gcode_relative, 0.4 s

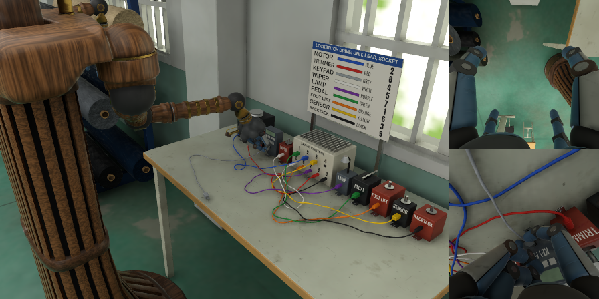R 784 -50 841, 44 -17 -88, 90 2 44, 0, tips 0 32 125, 14 -2 167, -1 -29 69, -14 -3 167. L 399 650 1162, 0 0 -100, 67 -74 0, 195, tips 0 110 179, 110 0 179, 0 -110 179, -110 0 179. Base. Camera -351 -1149 1640, 57 69 -45, 77 -64 -2

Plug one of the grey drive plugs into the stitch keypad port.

T1 G91 G1 X-14.2 Y0.8 Z-1.0
